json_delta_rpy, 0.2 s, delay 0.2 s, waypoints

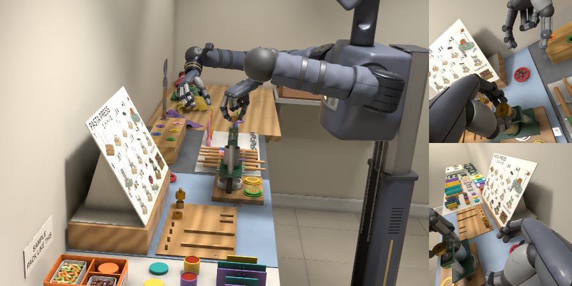R 502 -244 1057, -42 53 -73, 78 62 0, 62, tips 14 8 124, 24 85 125, 6 85 125, -10 40 66, -22 39 60. L 397 -136 1042, 0 0 -100, -100 -8 0, 22, tips 16 -29 124, 24 -65 125, 6 -65 125, -10 -42 56, -22 -42 51. Base. Camera 717 1595 1521, -14 -94 -31, -99 13 6

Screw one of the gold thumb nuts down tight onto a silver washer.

{"right": {"position": {"x": 0.5, "y": 0.4, "z": -0.3}, "rotation": {"roll": -0.4, "pitch": -0.2, "yaw": -0.1}, "thumb": {"thumb_x": 0.0, "thumb_y": -0.4, "thumb_z": 0.0}, "index": {"index_x": 0.0, "index_y": 0.2, "index_z": 0.0}, "middle": {"middle_x": 0.0, "middle_y": 0.2, "middle_z": 0.0}, "ring": {"ring_x": 0.0, "ring_y": 0.0, "ring_z": -0.2}, "little": {"little_x": 0.5, "little_y": 0.1, "little_z": -0.2}}, "left": {"position": {"x": 0.1, "y": -0.3, "z": -16.4}, "rotation": {"roll": 0.4, "pitch": 0.2, "yaw": -0.6}, "grip": 0.07, "thumb": {"thumb_x": 1.7, "thumb_y": -19.1, "thumb_z": -6.6}, "index": {"index_x": -1.6, "index_y": 9.8, "index_z": -3.2}, "middle": {"middle_x": -0.3, "middle_y": 9.8, "middle_z": -3.8}, "ring": {"ring_x": 0.4, "ring_y": 1.2, "ring_z": 1.1}, "little": {"little_x": 1.1, "little_y": 1.8, "little_z": 1.4}}, "base": {"forward": -0.2, "left": 0.0, "turn_left": 0.0}}
